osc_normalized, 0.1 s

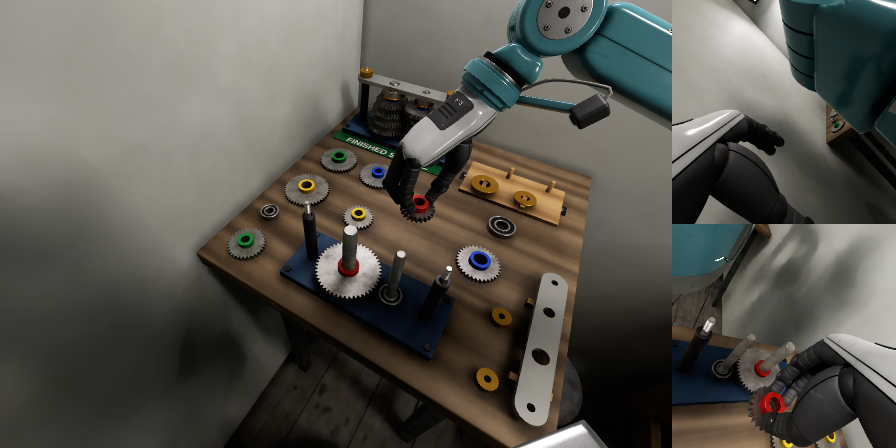R 432 -210 137, 0 -1 -100, -4 100 -1, 17, tips 15 31 124, 24 63 125, 6 61 124. L 151 361 206, 42 -23 -88, -77 42 -48, 96, tips 15 12 123, 21 -106 124, 4 -106 125. Base. Head -16 50. Camera 177 -21 433, 62 -18 -76, -27 -96 0

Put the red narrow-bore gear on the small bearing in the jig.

[-0.098, 0.081, 0.061, 0.000, 0.000, 0.000, 0.96, 0.000, 0.000, 0.000, 0.000, 0.000, 0.000, 0.000, 0.000, 0.000, 0.000, 0.000, 0.000, 0.000, 0.000, 0.000, -1.00, 0.000, 0.000, 0.000, 0.000, 0.000, 0.000, 0.000, 0.000, 0.000, 0.000, 0.000, 0.000, 0.000, 0.000]
